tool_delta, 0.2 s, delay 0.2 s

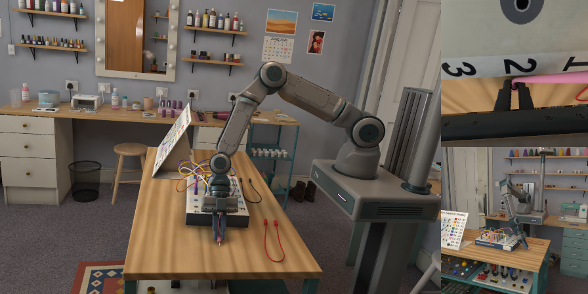R 50 577 948, 6 86 -50, 99 0 13, 10. Base. Camera 1393, 3 29 96, 100 -9 0

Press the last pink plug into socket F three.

R480496450499515497490 B500500500
